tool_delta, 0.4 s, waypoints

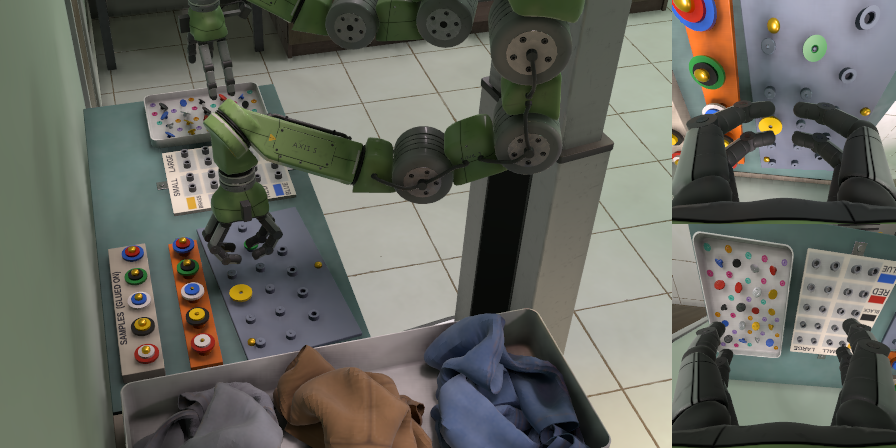R -247 1010 1659, 0 100 0, 38 0 -92, 126, tips 18 -74 147, 18 74 147, -18 74 147, -18 -74 147. L -155 1113 1227, 2 100 -9, 93 2 36, 17, tips 18 17 131, 18 -17 131, -18 -17 131, -18 17 131. Base. Camera 1174, 0 65 76, 100 0 0

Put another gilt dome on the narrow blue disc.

R499500500500500500500r500500500 L469639524496510447501t500500500i500500500m500500500r500500500 B500500500
